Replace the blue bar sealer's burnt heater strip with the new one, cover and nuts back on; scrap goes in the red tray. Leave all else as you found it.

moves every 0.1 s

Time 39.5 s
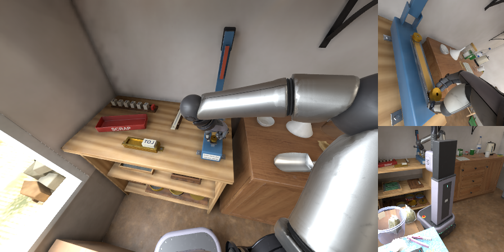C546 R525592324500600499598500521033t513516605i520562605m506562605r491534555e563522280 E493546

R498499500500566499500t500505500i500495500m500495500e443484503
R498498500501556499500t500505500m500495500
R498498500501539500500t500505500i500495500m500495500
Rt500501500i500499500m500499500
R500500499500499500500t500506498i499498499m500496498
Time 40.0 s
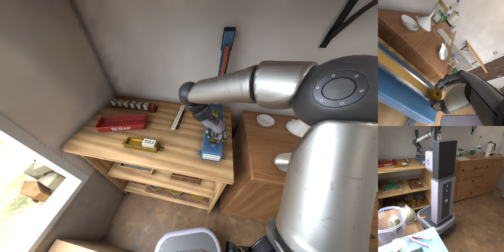C546 R525592324500600500592500460024t513521605i520557605m506558606r491534555e547518282 E493546

R499500499500480500500t501512496i499495498m499493497r500500497
R499499499500460500500t502517495i499493498m499492497e513492488
R500499499500444500500t501515496
R500499499500433500500r500500498e535493478
R500499499500428500500t499510498i500496500m500495499r500500498
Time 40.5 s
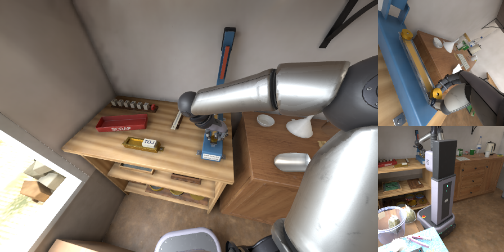C546 R526592325500600499597500523021t514523604i520556605m505556605r491534552e553515277 E493546

R499499499500427500500t499512497i500495499m500495498r500500498e554504475
R499499499500427500500t499514496i499494499m500494498r500500498e565515477
R499499499500426500500t499516495i499494498r500500498e579537484
R499499499501426500500r500501498e587559488
R499500499501426501500t499517495i499492498m500492497r500501498
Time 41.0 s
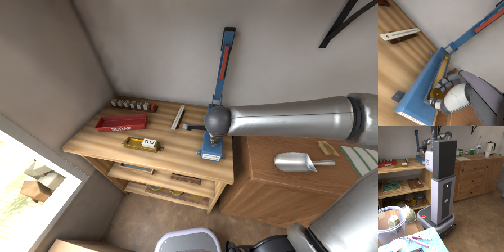C546 R525592324500600499529501596021t513523604i519556605m505557605r491534549e580524269 E493546

R500499499501427500500t499516495e567570481
R500499500501428500500
R499499500501430500500r500501499
R500499500501431501500e521542494
R500500500501432501500
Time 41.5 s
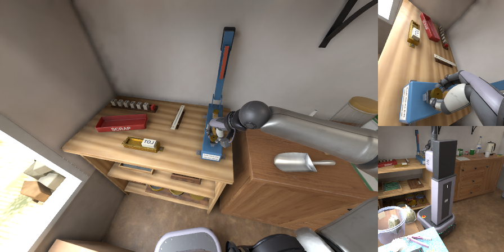C546 R525592324500600499436501577021t512523604i519556605m505557605r491536547e600548263 E493546

R500499501501435501500t500510498i500495499m500495499
R499499501502443501500t500502500i500499500m500499500
R499499501502460501500t500499500i500501500m500501500r500499500
R499500500501488501500t500498500i500503500m500503500
R499500500501518500500t499497500i500504500m500504500
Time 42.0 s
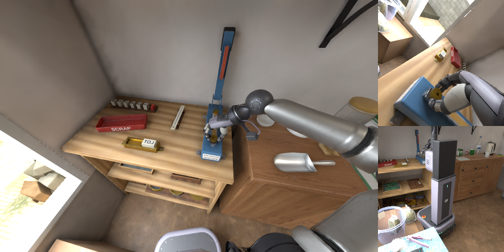C546 R525592324500600500405500531026t513520604i520558605m505559605r491535547e599551267 E493546

R499500499500542499500i500504500e507501486
R499499499500557499500i500502500
R498499499500564500500t500498500i500501500m500501500r500499504
R498498500501567501500i500501500e491479502
R498498500501569501500m500501500r500499505
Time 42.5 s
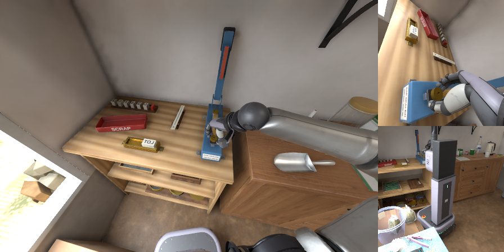C546 R525592324501600499455502589031t512518604i520561605m505561605r491534550e600548263 E493546

R498498501502571501500t500499500r500500505e468459520
R499498501502573500500
R499499501502574500500r500500503
R499499501502575500500e437456530
R499499500502574500500
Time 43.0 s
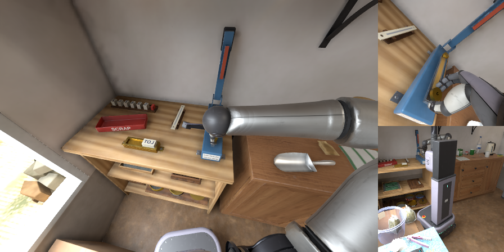C546 R525592324500600499553501585032t512517604i520562605m505562605r492534555e582529273 E493546

R498499500501574500500
R498499500501574499500
R498499499500574499500e440484517
R498499499500572499500t500503500i500497500m500497500e438481507
R499499499500564499500t500505500i500495500m500495500e440481499
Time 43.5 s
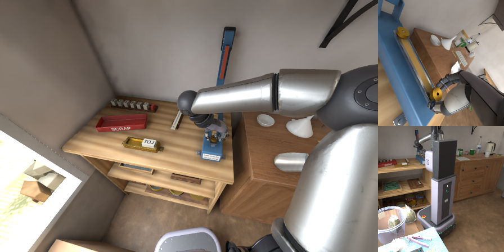C546 R525592324500600499600500498030t512518604i520561605m505561605r492534555e558520281 E493546

R499498500501553499500e447484495
R498498500501535500500t500505500i500495500m500495500
R499498500501519500500t501502500i500499500m500499500
Rt501508498i500497499m500497498r500500499
Rt502513496i499494498m500494497r500500497
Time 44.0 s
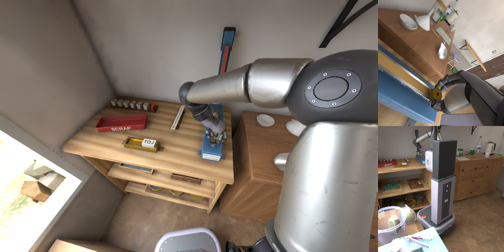C546 R525592324500600500591500459023t512522604i520557605m505557605r492534555e544517280 E493546

Rt502516495i499493498m500493497
Rt502516495i499492498m500492497
R500499499500494500500r500500498
R500499499500482500500r500500498
R500499499500465500500r500500498
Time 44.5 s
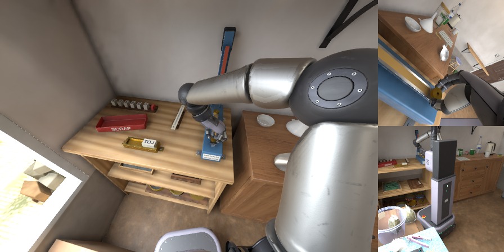C546 R525592324500600500595500469021t513523604i520556605m505556605r492534551e544516280 E493546

R500499499500448500500
R500499499500436500500r500500498e529489476
R500499499500430500500
R500499500500427500500e553499475
R499499499500426500500t501516495m500493498r500501498e572516483
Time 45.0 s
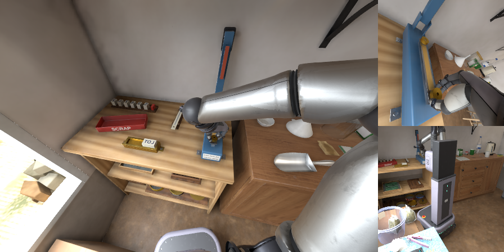C546 R526592325500600499583500555021t513522604i520556605m505556604r492534549e556512271 E493546

R499499499500426500500e591541493
R498499500500426501500e598564496
R499499500501427501500e590574491
R499499500501427500500t500515496i499492498r500501499
R499499500502428500500
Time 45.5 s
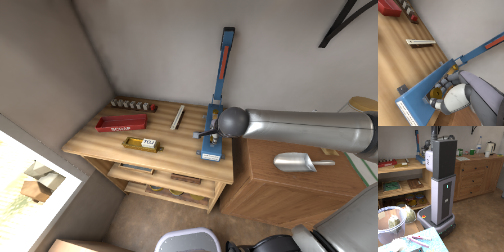C546 R525592324500600499495501600020t512523604i520556605m505556605r491535547e590534267 E493546

R499499500501429500500e540559485
R499499500501431500500
R499500500501432500500
R499499500501434501500t502512497i499494499m500494498e504521508
R499499500501440501500t501504499i500498499m500498499
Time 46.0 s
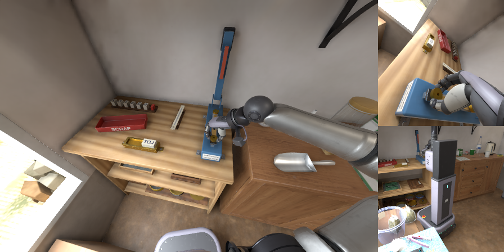C546 R525592324501600499416501554021t511522604i520555605m505556605r491536547e600551264 E493546

R499499500501452501500t500499500i500501500m500501500
R499499500501479501500t500498500i500502500m500502500
R499500499501509500500t499497500i500504500m500504500
R499500499501536500500t499497500i500505500m500505500
R499499499500553500500m500503500
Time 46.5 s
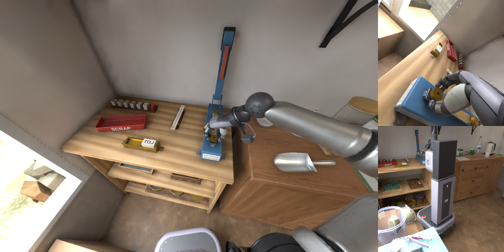C546 R525592324501600500413501549029t511518604i520560605m505561605r491536547e600552266 E493546

R498499499500562500500t500498500m500502500r500499504e501489490
R498498500501566500500t501499500r500498505
R498499500501569500500t501499500r500499507
R498498501502571501500t501499500
R499499501502573501500r500500504e457448522
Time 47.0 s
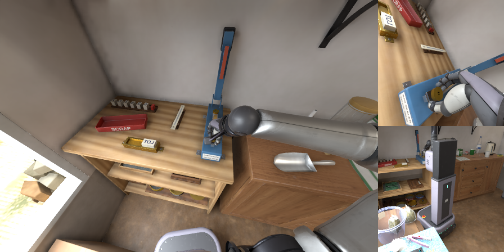C546 R525592324501600499488502599032t512517604i520562605m505562605r492534554e596542265 E493546

R499498501502574500500m501500500
R499499501502574500500
R499499501502574500500e435463529
R499499500501574500500
R499499500501574500500e443486527
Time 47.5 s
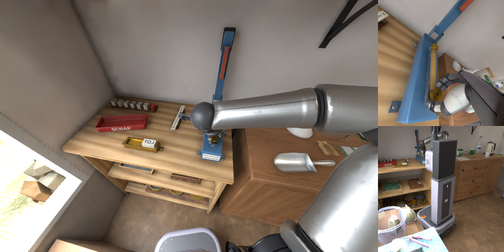C546 R526592325500600499579501561032t512517604i520562605m506562605r492534555e573524276 E493546

R499499499500574499500e445489522
R498500499500574499500t501501500e440486512
R498499499500567499500t501505500i499496500m500496500e442484503
R498498499501557499500
R498498499501540500500i500496500m500496500
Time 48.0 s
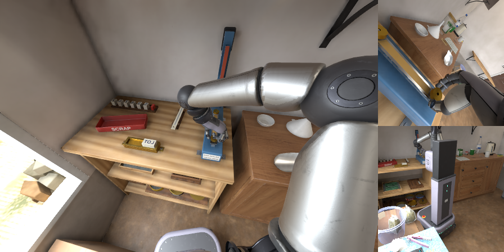C546 R525592324500600500596500472026t513520604i520558605m506559605r492534555e551518281 E493546

R499499500501523500500t500504500i500496500m500496500
R500499500500502500500i500499500m500499500
R499499499500482500500t501509498i499496499m499496499r500500498
R499499499500462500500t502515495i499494498m499494497e512493488
R500500499500445500500t501516495m499493497r500500497
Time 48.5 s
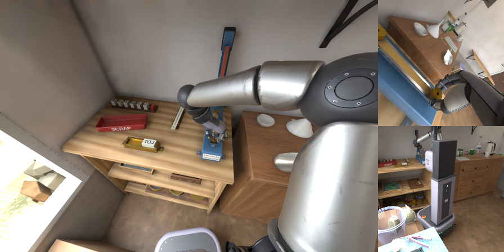C546 R525592324500600500599500484021t514523604i520557605m505557605r492534554e549517280 E493546

R500499499500434500500t500516495i499492498m500492497e533492479
R500499499500429500500r500500498
R500499500500427500500r500500498e553502476
R499499500500426500500m500493498r500500498e563513476
R499499499500426500500e578535483
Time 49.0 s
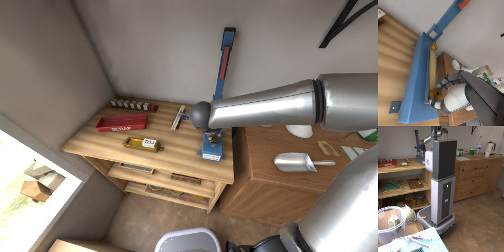C546 R525592325500600499567501574021t513523604i520556605m505556604r492534551e566516272 E493546

R499499499501426500500r500500498e586558487
R499500500501426500500e583570486
R499499500501426500500
R499499500501428500500r500501498
R499499500501430500500e536554485
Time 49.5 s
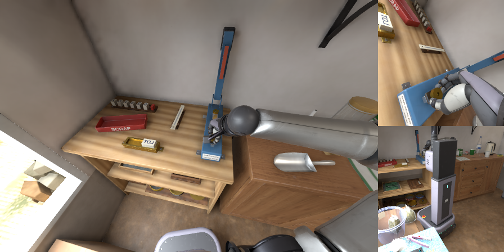C546 R525592324500600499471501596020t513523604i520556605m505556605r492534548e595540265 E493546

R499500500501431501500
R499500500501432501500
R499499500501435501500t500510498i500495499m500495499r500501500
R499499500502442501500t500502500i500499500m500499500r500500501
R499499500502457501500t500499500i500501500m500501500r500500501
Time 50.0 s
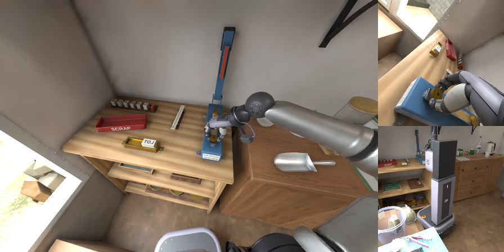C546 R525592324500600499408500538022t513522604i520556605m504557605r492535548e600551265 E493546

R499500500501485500500t500498500i500503500m500503500r500499500
R499500500500515500500t500497500i500504500m500504500e504504495
R499500499500540499500i500504500m500504500
R499499499500555500500i500502500m500502500
R498499499501563500500t500498500i500501500m500501500r500500503
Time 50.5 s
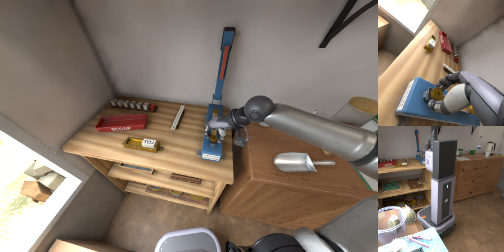C546 R525592324501600499424501566030t513519604i520561605m504561605r492534548e601551264 E493546

R498498500501566500500i500501500r500499505e492480501
R498498500501569501500t500498500m501501500
R498498501502572501500r500500505e469460520
R499498501502574501500
R499499501502574500500
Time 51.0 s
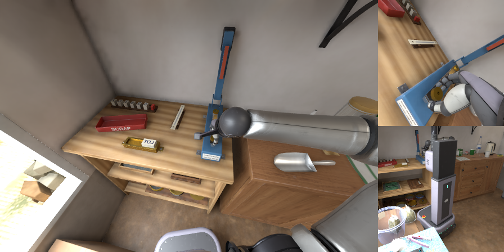C546 R525592324500600499512501599032t513517604i520562605m505562605r492534554e592538268 E493546

R499499501502574500500r500500501
R499499500501574500500e435463529
R498499500501574499500
R498499500501574499500
R498499499501574499500e441485518
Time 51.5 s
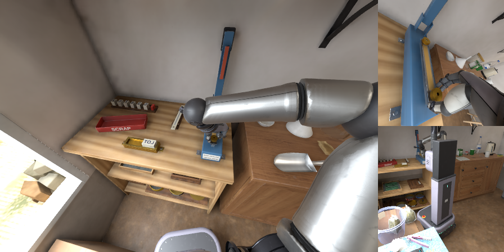C546 R525592324500600499592500539032t513517604i520562605m505562605r492534555e568523279 E493546

R499499499500573499500t500503500i500498500m500498500e439482508
R499499499500565499500t500505500i500496500m500495500e440481499
R498498500501555500500t500505500i500496500e446484495
R498498500501537500500t500505500i500496500m500495500
R499498500501520500500t500501500i500500501m499500500e480495497
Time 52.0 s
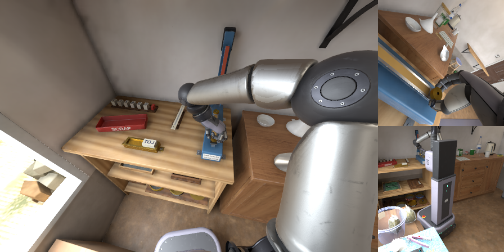C546 R525592324500600500593500462024t512521605i520558605m505558605r492534555e546517280 E493546

Rt501505499i500498500m500498499
Rt501511497i499495499m500495498r500500498
Rt502517495i499493497m500492497
Ri499493498r500500497
R500499499500496500500t501510498i499495499m500494499
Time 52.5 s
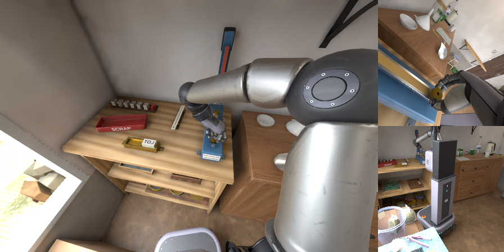C546 R525592324500600500591500459021t512523604i520557605m505556605r492534553e543516280 E493546

R500499499500488500500t501509498m500495499r500500498
R500499499500474500500t501508498i500496499r500500498
R500499499500455500500m500496499r500500498e516491484
R500499500500440500500t500508498r500500498
R500499500500432500500i499497499r500500498e537491476
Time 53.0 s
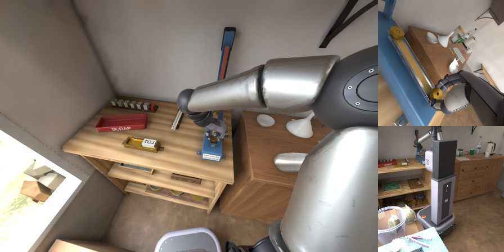C546 R526592324500600499600500509021t513522604i520556605m505556605r492534550e548514276 E493546

R499499500500428500500t500509498r500501498
R499500499500427500500t500511498e562507479
R498500499500427500500t501512497i500496499m500495498r500501499e582530489
R498500499500427500500r500501499e596554495
R499500500501432501500e590567496
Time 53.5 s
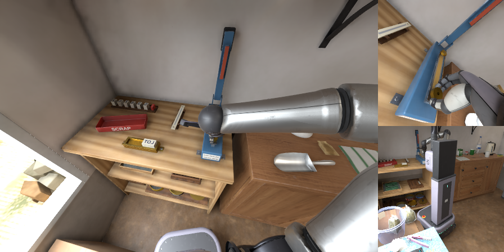C546 R525592324500600499543501590021t512523604i520557605m505557605r492535548e573519269 E493546

R500499500502444500500r500501499
R500499500502460500500e543543491
R499497500
R499495500500490500500
R499492500e505506499
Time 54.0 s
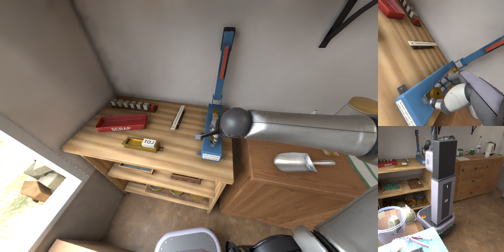C546 R525591324500600500500500600021t512523604i520557605m505556605r492536547e592535266 E493546

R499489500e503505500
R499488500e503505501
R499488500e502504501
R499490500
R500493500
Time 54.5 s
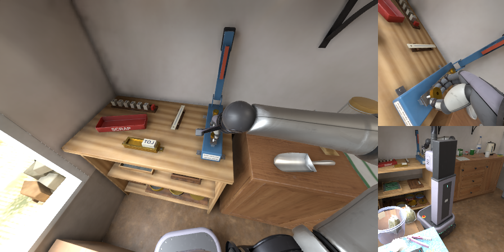C546 R525587324500600500500500600021t513523604i521557605m505556605r492536547e593537266 E493546

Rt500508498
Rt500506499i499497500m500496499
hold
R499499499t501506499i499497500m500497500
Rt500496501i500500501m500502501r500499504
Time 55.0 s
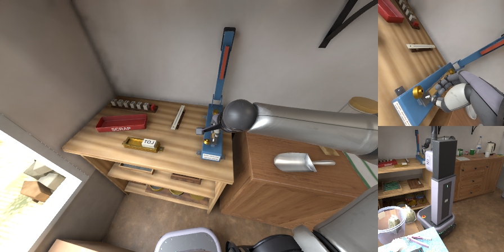C546 R525586324500600500500500600011t513530603i520553605m505552604r492536547e593537266 E493546

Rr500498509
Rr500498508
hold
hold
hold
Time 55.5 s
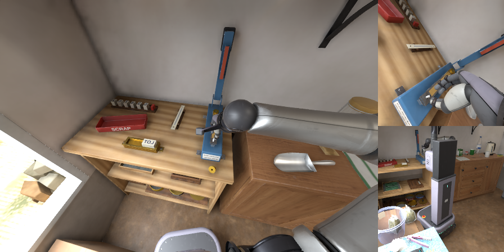C546 R525586324500600500500500600018t512524604i520554606m505555605r492534555e593537266 E493546

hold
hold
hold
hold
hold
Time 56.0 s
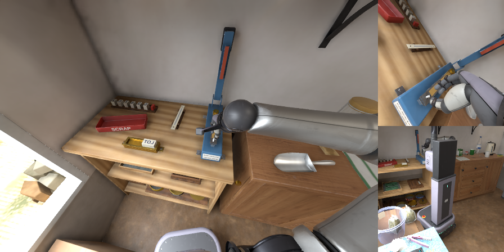C546 R525586324500600500500500600018t512524604i520554606m505555605r492534555e593537266 E493546

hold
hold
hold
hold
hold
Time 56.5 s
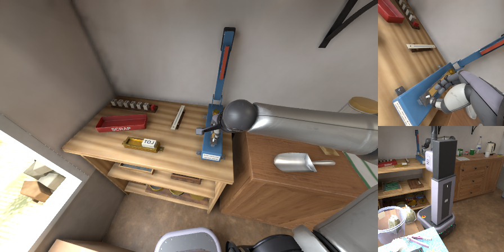C546 R525586324500600500500500600018t512524604i520554606m505555605r492534555e593537266 E493546

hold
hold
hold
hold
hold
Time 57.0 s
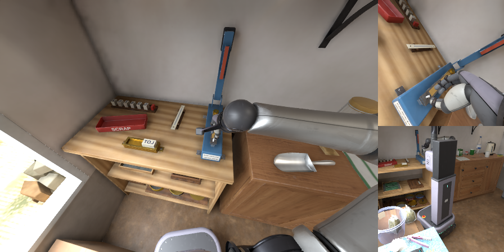C546 R525586324500600500500500600018t512524604i520554606m505555605r492534555e593537266 E493546

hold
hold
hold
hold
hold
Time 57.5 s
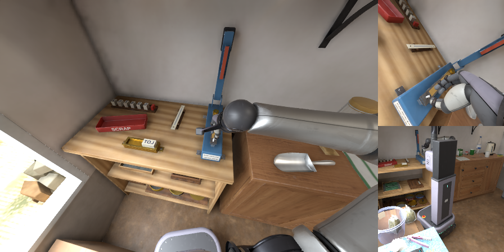C546 R525586324500600500500500600018t512524604i520554606m505555605r492534555e593537266 E493546

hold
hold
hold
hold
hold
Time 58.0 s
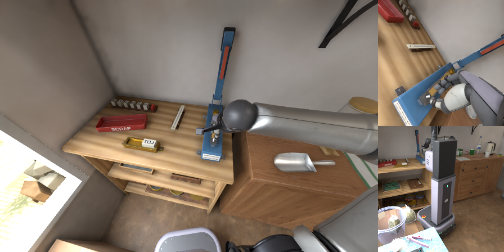C546 R525586324500600500500500600018t512524604i520554606m505555605r492534555e593537266 E493546

R499499500t500499500i500501499
R500496500t500491500i500509499m500509500
R503493501t500489500i500511500m500511500
R512490504500501500500e508510496
R522489507500503500500e514519494
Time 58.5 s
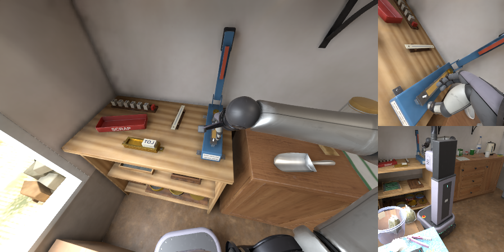C546 R527584325500600500500500600038t512514604i520565606m505565605r492534555e594538265 E493546

R535491511500504500500e519527490
R544494514500505500500e521533488
R551497517500506499500e521536487
R553498517500506499500e519537487
R555499518500506499500
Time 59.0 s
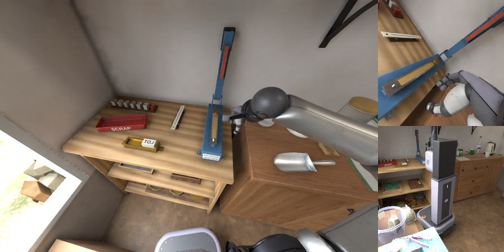C546 R546582331500600500508500600039t512513604i520565606m505566605r492534555e602551261 E493546

R555498518500506500500
R555499517500506500500
R554499517500506499500
R552499516500506499500
R548498516500506499500
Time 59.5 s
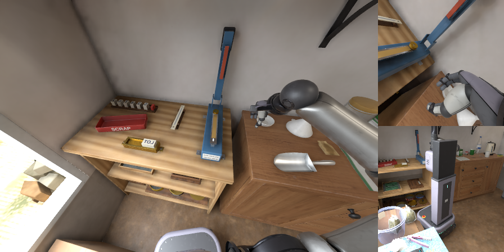C546 R568582338500600500516500599039t512513604i520565606m505566605r492534555e606560256 E493546

R539499513
R528499509500503500500
R516499505
hold
hold
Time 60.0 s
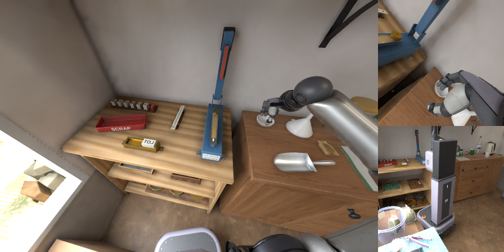C546 R578582341500600500519500598039t512513604i520565606m505566605r492534555e606563255 E493546

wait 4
R499500500
hold
hold
E493500
R499499500 E472503
E442507
E408512
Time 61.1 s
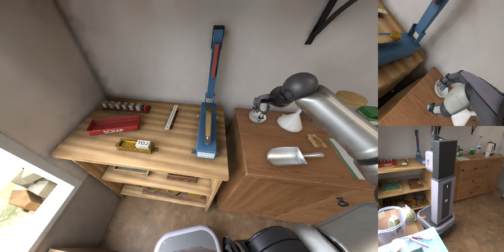C546 R567581348500600500510500600039t512513604i520565606m505566605r492534555e603562265 E488546

E380515
E360518
E351519
E355519
E370516
